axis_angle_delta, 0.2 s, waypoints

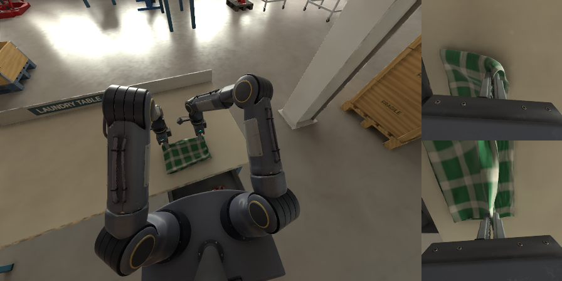R 502 -43 883, -17 -2 -99, 98 9 -17, 5. L 484 146 885, -17 -1 -99, 98 8 -17, 4. Base. Head -12 57. Camera 42 -14 1568, 53 -11 -84, -20 -98 0

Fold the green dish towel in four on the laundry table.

right position: 1.0 0.2 -1.7; rotation: 0.20 0.82 0.54 1.0; gripper: 0.5
left position: 1.0 0.1 -1.8; rotation: -0.21 0.83 0.52 0.8; gripper: 0.0
base: 0.0 0.0 0.0
